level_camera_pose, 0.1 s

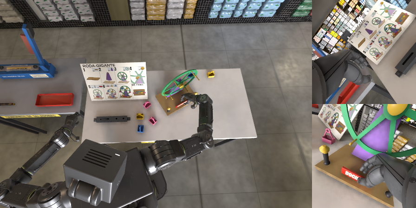R 210 1164 462, -31 94 -13, -49 -4 87, 18, tips 12 24 104, 19 55 105, 5 55 105, -8 34 56, -18 32 50. L -491 1067 302, -5 93 37, -18 36 -91, 28, tips 13 -19 104, 20 -59 105, 5 -60 105, -8 -34 55, -18 -32 50. Base. Camera 1228, 1 93 36, 100 -1 0
R552791366469594487451496587018t500500500i500500500m500500500r500500500l500500500 L377767325495593537482536409028t500500500i500500500m500500500r500500500l500500500 B500500500

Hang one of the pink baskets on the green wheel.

R552781364466593485449495586046t500484500i500516500m500515500 Ll499500500
